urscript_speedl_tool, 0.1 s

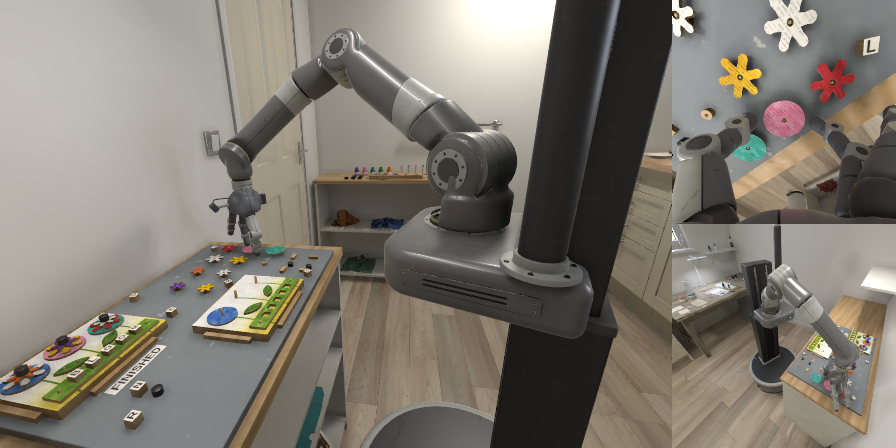R -285 356 895, 0 100 0, -54 1 84, 70, tips 0 -48 176, 30 124 157, 0 45 178, -30 124 157. Base. Camera 401, -2 32 95, 100 5 0

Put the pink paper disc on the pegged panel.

speedl(in_tool([0.000, -0.002, 0.019, 0.00, 0.00, 0.00]), a=5)
rq_move(137)
set_thumb([0.000, 0.000, 0.000])
set_index([0.000, 0.000, 0.000])
set_middle([0.000, 0.000, 0.000])
set_ring([0.000, 0.000, 0.000])
set_base([0.000, 0.000, 0.00])
